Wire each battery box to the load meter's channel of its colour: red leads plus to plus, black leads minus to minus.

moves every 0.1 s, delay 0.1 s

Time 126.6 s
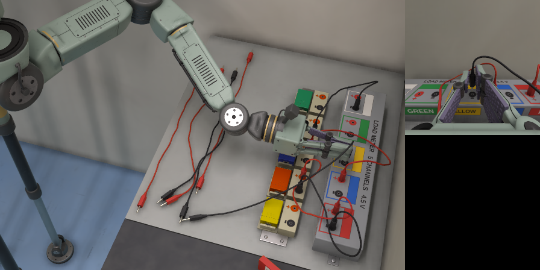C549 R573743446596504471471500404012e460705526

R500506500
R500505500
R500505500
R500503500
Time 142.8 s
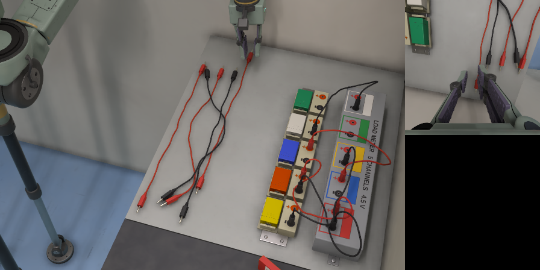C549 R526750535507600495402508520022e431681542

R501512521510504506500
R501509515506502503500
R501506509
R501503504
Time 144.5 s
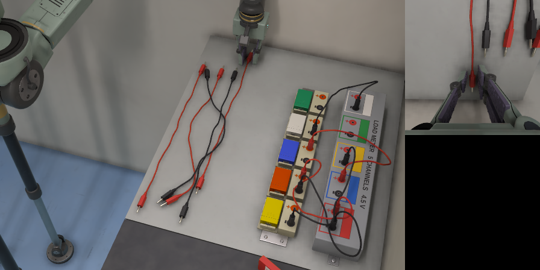C549 R526764542501600506404500528022e436687541

hold
hold
hold
hold
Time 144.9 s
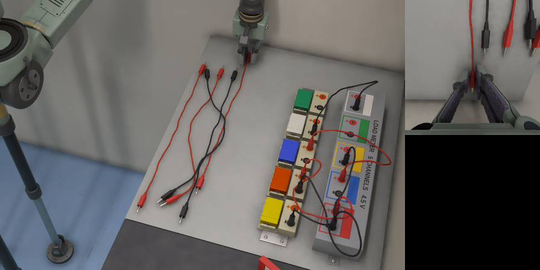C549 R526764542501600506404500528013e436687541

hold
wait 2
R501494495498500499500
R502486491496499498500
R501476487492497495500
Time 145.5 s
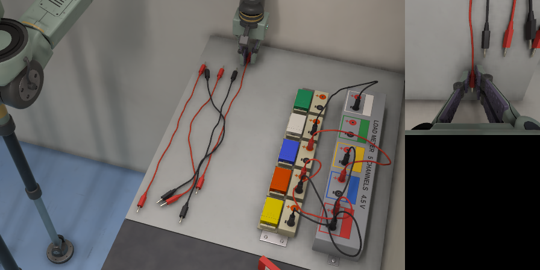C549 R526762541502600504404501528012e436686542

R499470484487494493500
R497466480482492490500
R496464474479491489500
R495468470477490488500
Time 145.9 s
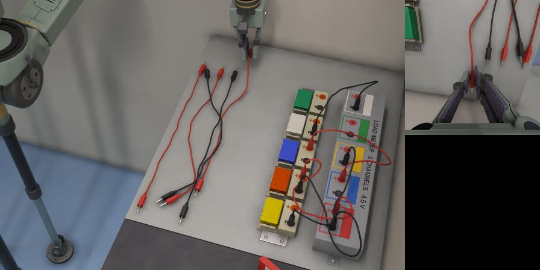C549 R526749533515598484403517517012e425685546

R495476467476489488500
R495483465476488488500e464518515
R495487464476488489500
R496489464476487491500
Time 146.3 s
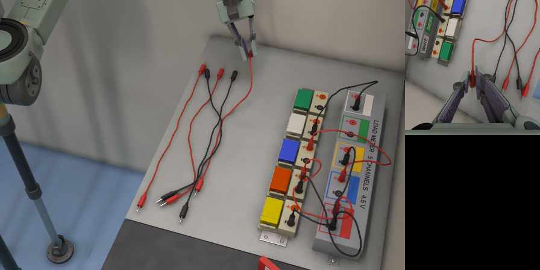C549 R524739519536583458407536492012e410692552

R497491465476487492500
R499492464476487493500
R501492463475487495500
R503493462475487496500
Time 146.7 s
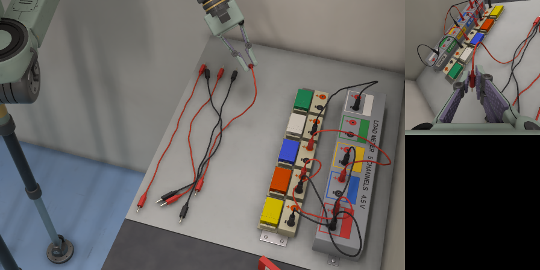C549 R523735503554561442416538461012e400703555

R505494461474487497500
R507494461475488498500e499517500
R510494458475488499500e507511499
R513494453475488499500e514505499
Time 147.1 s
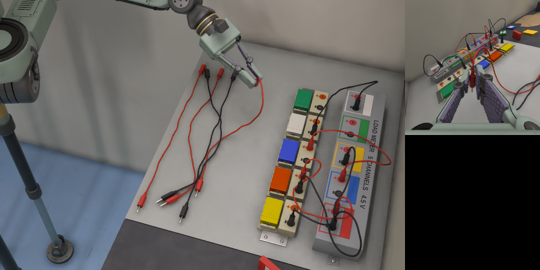C549 R526733487568535436427522435012e399711555

R517495450476488498500
R525499452480488497500
R534503455484487497500e561473485
R542508466491485496500e568470477
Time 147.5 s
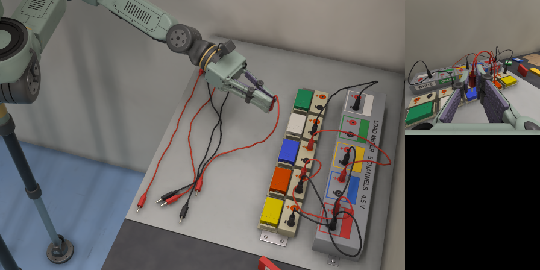C549 R535731466580512441441500419012e417704552

R548513476497482496500e571471469
R551514483501480498500e571470459
R550514487504479500500e564476456
R545512491504486500500e547490464
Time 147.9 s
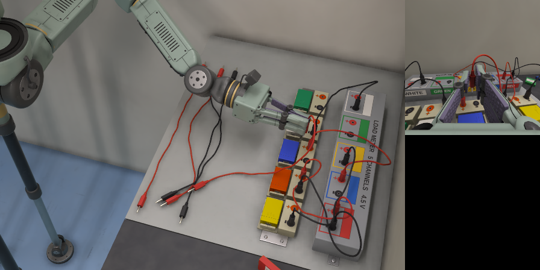C549 R556736457593506463463497407012e446694537

R539509495e530503476
R534507499e519509485
R528505500e514508489
R520506499e510509492
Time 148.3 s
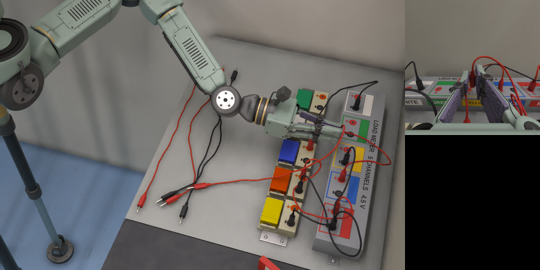C549 R571740455596507471471499404012e455697530

R513507499
R507505499501500500500
hold
hold
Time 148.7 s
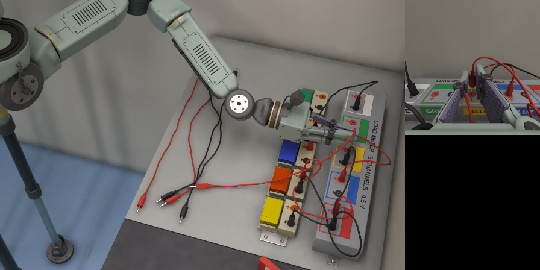C549 R576742455596507471471500404012e457699528

hold
hold
hold
R500502500
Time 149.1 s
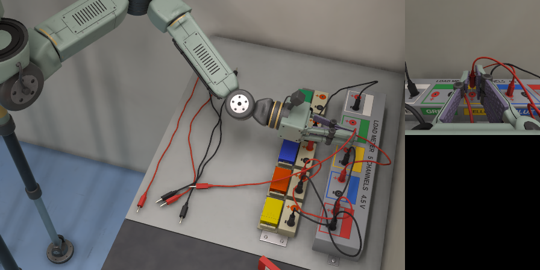C549 R576742455596507471471500404012e457699528

R500505500
R500507500
R500506500
R500506500
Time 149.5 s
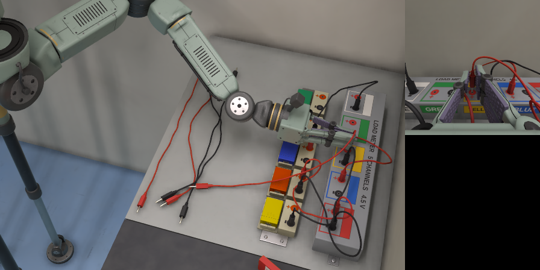C549 R576744455596507471471500404012e458701528

R500506500
hold
R500502500
hold
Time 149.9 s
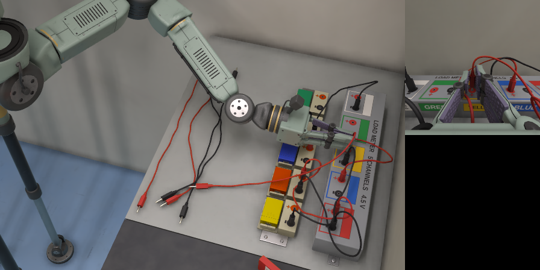C549 R576745455596507471471500404012e458702528

hold
R500507500500500501494
R500512500500500501494
R500514500500500500494
R500516500
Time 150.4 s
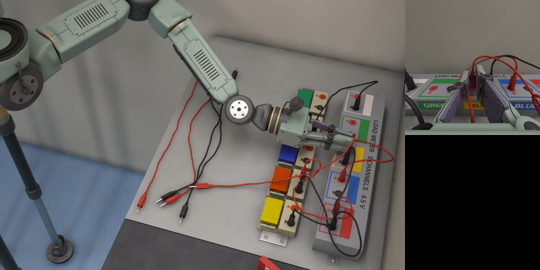C549 R576747455596506471471500404012e458705529

R500520500
R501521500
R501522499
hold
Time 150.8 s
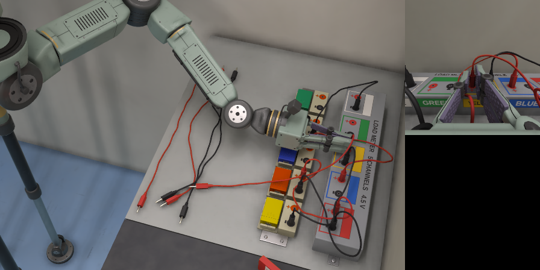C549 R576748455596503471471500404012e458710529

hold
hold
R501513499
R501506499
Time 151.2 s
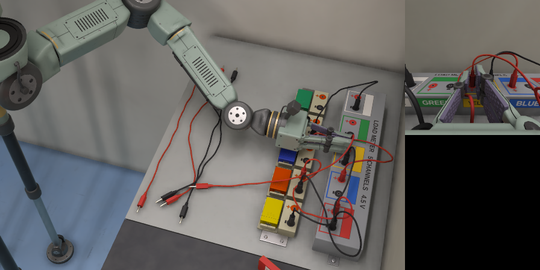C549 R576748455596503472472500404012e458709529

R501501499
R501498500
R501498500501500502500
hold
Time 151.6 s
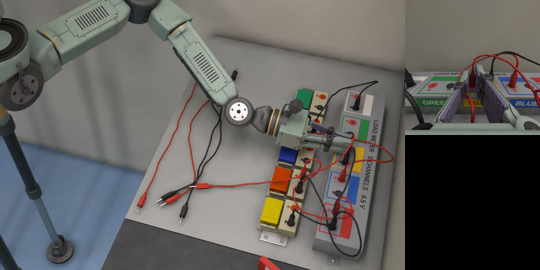C549 R576748455596507471471499404012e458705529

R500498499
hold
R500498500501500500510
hold
hold
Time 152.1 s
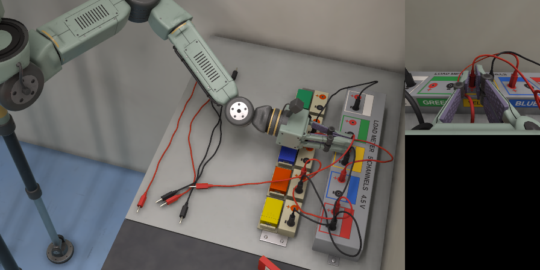C549 R576748455596508472472500404015e458704528

R500502499500500500500
R499501500
R493499502
R486497505
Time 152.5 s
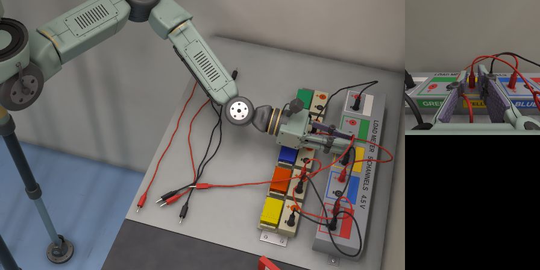C549 R575747455596507472472500404022e457704529

R480491507499497500500
R478482507498493501500
R481471504496486502500e499466495
R484466502494479503500e507463485
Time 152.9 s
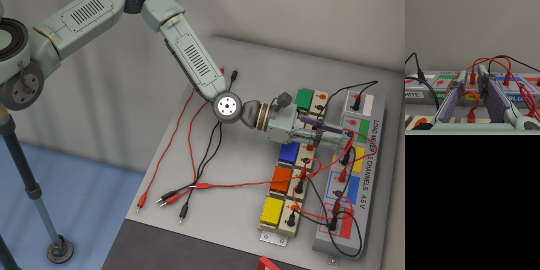C549 R567742458597508478478498402022e454695531

R477471497495475505500e513466477
R468481495497475508500
R456494491499480514500e510486483
R451505488500487519500e504497495
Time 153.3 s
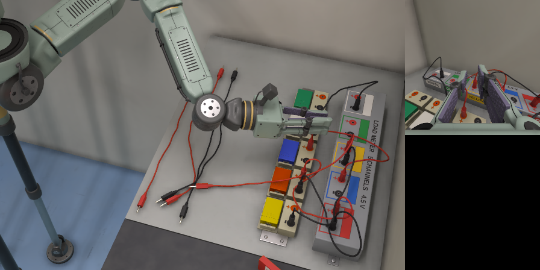C549 R556731456598516511512491401022e458684523

R452510487500496523500e496496503
R457510488498504525500e487497513
R460508489497508526500e483502519
R464507489496509525500e483501518
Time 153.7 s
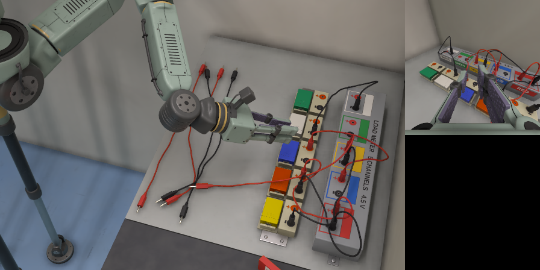C549 R536735451587548512517495402022e454684528

R466507488495509525500
R467508488495508526500
R468510488496507527500
R469512488497506527500
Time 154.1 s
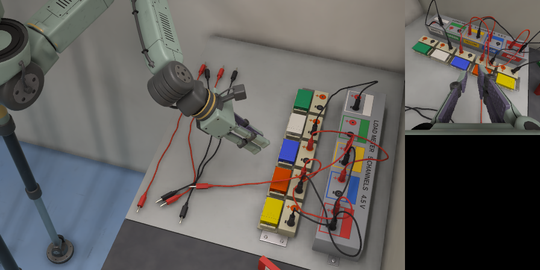C549 R521738446565576499507493400022e450682531

R471515488498504527500
R474517488500503527500
R476518489502502527500
R477519490503502527500e522508480
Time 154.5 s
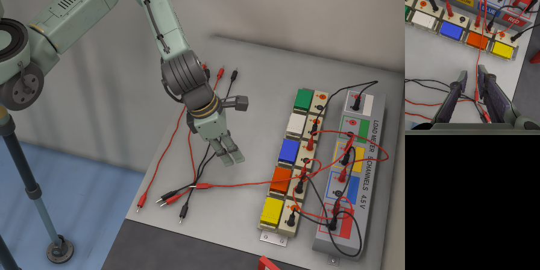C549 R509745441530595495504493400022e456685526

R480519491504501526500e521507480
R483517493504501522500e519509481
R486513495502501514500e512508488
R490509497
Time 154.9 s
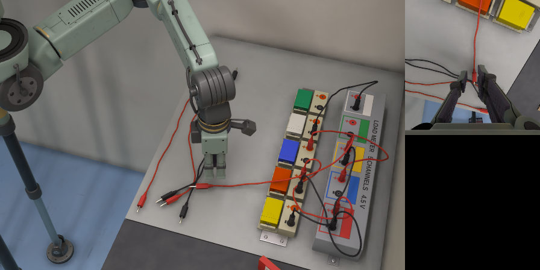C549 R501752438496600499503500400022e463689519

R494505499
hold
hold
hold
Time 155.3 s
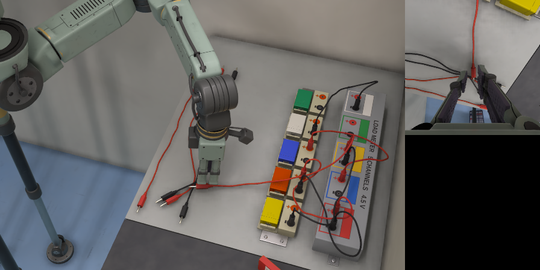C549 R499754437494600499503500400022e463689519

R498505498
R496510497501499500500
R496513497
R498512498500499499500
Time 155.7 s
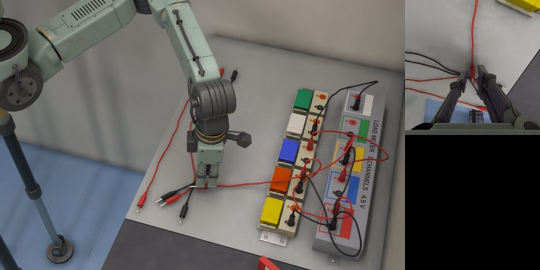C549 R498757436494600500504501400022e464691518

R499513499
R500514500
R500512500
R500509500e500503501
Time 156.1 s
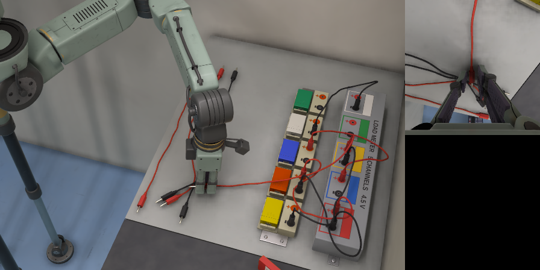C549 R498763436495600500504500400022e465694519

Re500498499
hold
R500502500
hold
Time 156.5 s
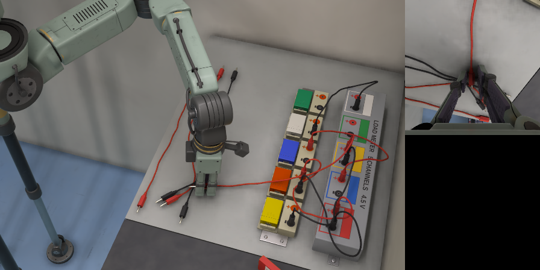C549 R498764436495600500504500400022e464693519

R500502500500500501488
hold
hold
hold
hold
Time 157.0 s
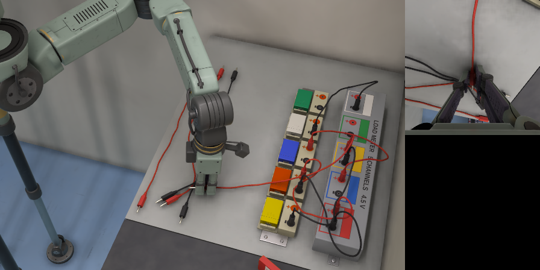C549 R498764436495600499504499400013e465694519

hold
R502494501500500498500
R504486501499500494500
R507478499497499486500
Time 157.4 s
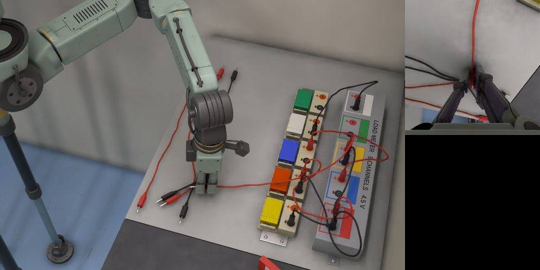C549 R498761436498600499504499400012e464692520

R510475498495499478500
R517475497493499475500e480484518
R523476496493499475500
R528478495494498475500
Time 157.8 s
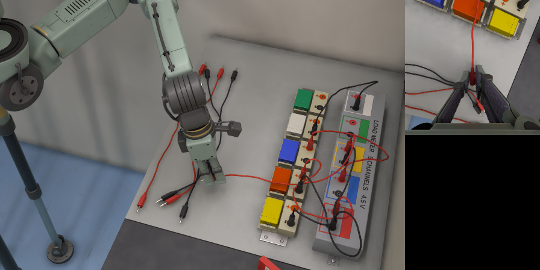C549 R505751435532594491504489401012e456686526

R533478493495497474500
R538480492495496474500
R540482490496496474500
R537486488498494474500
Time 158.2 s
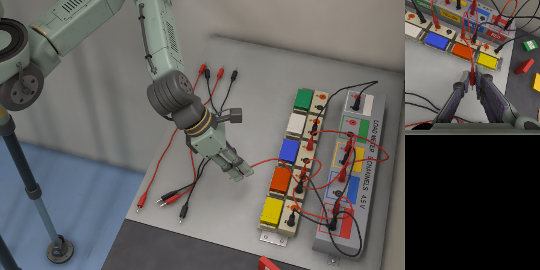C549 R520742432565575488503482402012e456686526

R534488486499492474500
R523492485500493475500
R513495485501496474500
R506501486503503475500e514508485
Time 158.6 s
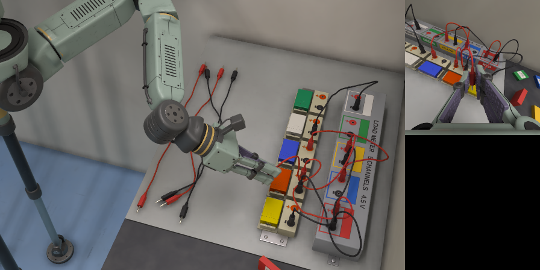C549 R531738426589546495504480402012e465690517

R504506490505510477500
R504511493507514479500
R507512495507515481500
R512513495507514483500
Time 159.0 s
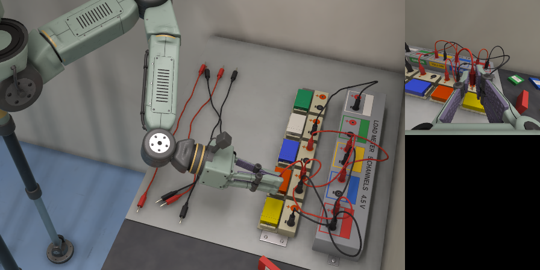C549 R533742422596518481482491402012e466694516

R516512495507511487500
R519510494504506493500
R519507494
R516506495
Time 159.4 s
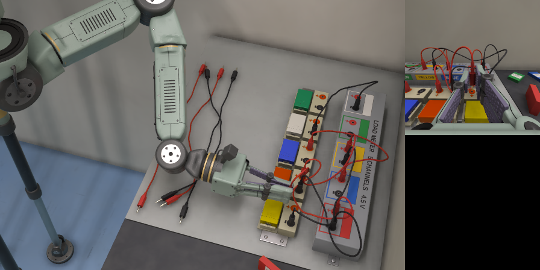C549 R541747420596508472472500404012e468699515

R511506497
R505505498501501500500
hold
R500500500500500500500
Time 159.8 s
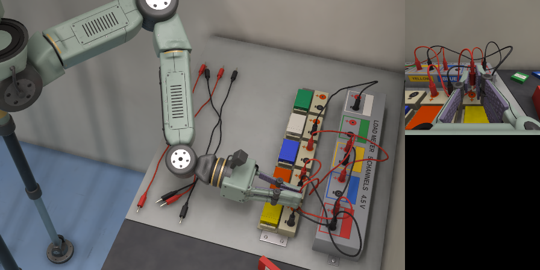C549 R544749419595508471471500404012e469700514

hold
hold
R498501500
R497504501
R499506501
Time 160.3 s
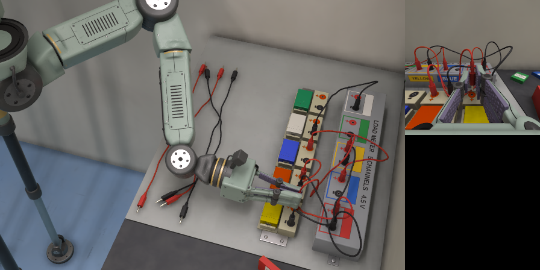C549 R543749419596508471471500404012e469701514

R502506501
R502504500
hold
hold
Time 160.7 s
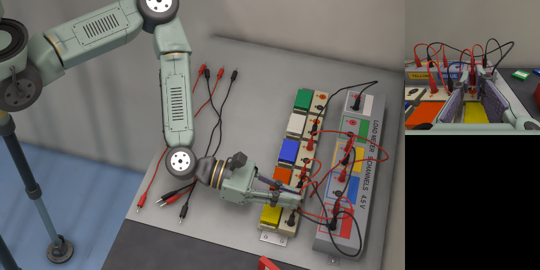C549 R544751419596508471471500404012e469702514

hold
R502501500
R505503500
R510502500e503499496
R514501499e503498495
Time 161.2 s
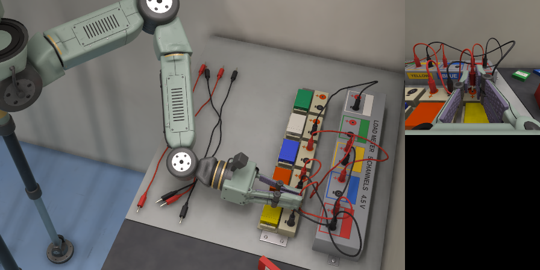C549 R545751419596508471471500404012e470702513

R513502499e503499495
R510503499e502502497
R508502500
R505501500
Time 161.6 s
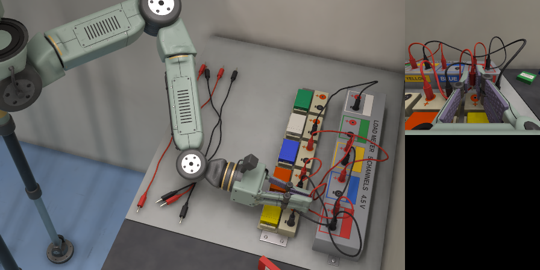C549 R550752419596508472471500404012e471703512

R500498500
R495495500
R492491501
R491489501
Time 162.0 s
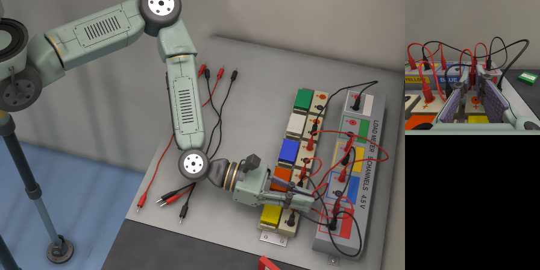C549 R550751419596508472471500404012e470701513

R490491501
R488495500
R490500500
R492503500
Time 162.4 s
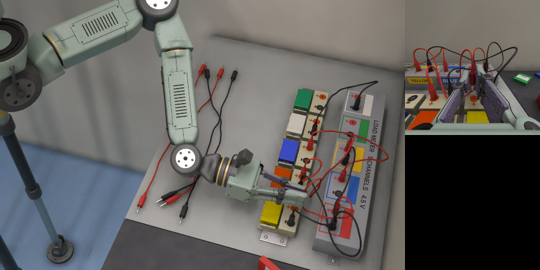C549 R545748419595508471471500404012e469700514

R497505501
R499504500
R500502500
hold
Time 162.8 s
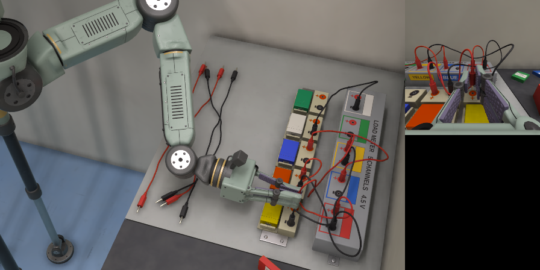C549 R544750419596508472471500404012e469701514

hold
hold
R500503500
R500506499
R500507499
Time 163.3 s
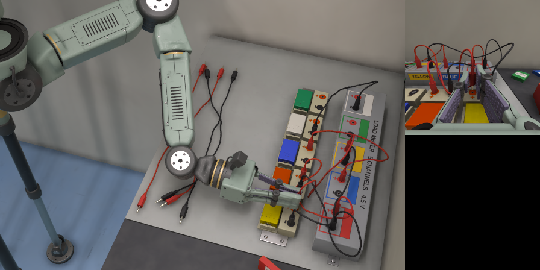C549 R544751419596508472471500404012e469702514

R500507500
R500506501
R501507500
hold
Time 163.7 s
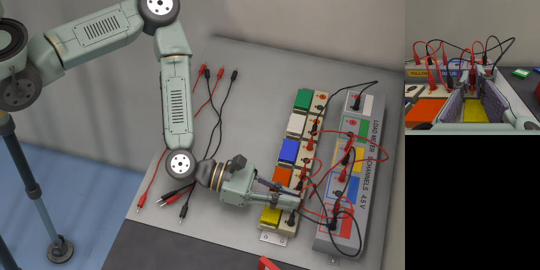C549 R544753419596508471471500404012e469704514

R500502500
hold
hold
R500506500
R500510500
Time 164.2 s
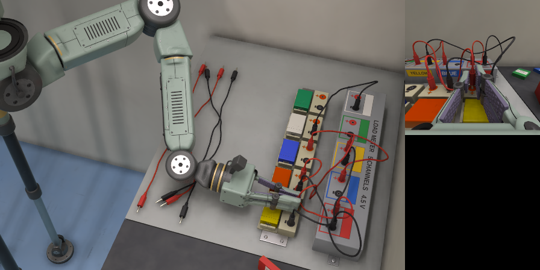C549 R544753419596507472471500404012e470704514

hold
hold
R500504500
hold
R500504500500500501510
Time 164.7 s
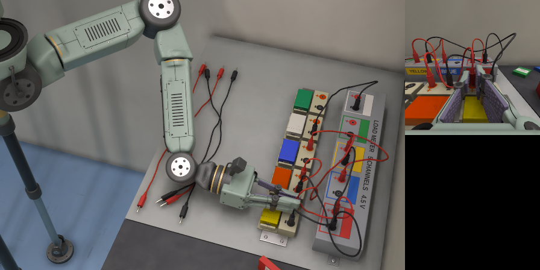C549 R544755419596507471471500404011e470706514

R500502500
R500499500
R500495499
R500493499501500501500e500491499
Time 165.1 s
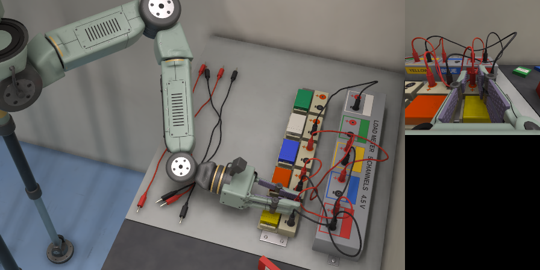C549 R544755419596508472471500404021e470705514

Re501491497
hold
R500500500
hold
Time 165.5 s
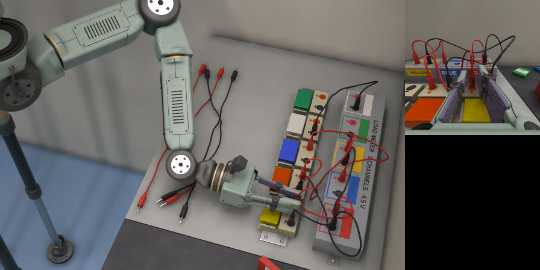C549 R544753419595509472471500404021e470703513

R500499500500500500479
hold
hold
hold
hold
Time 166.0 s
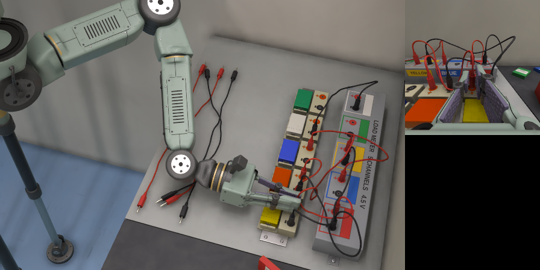C549 R544753419595509472472500404011e470702513

hold
hold
hold
hold
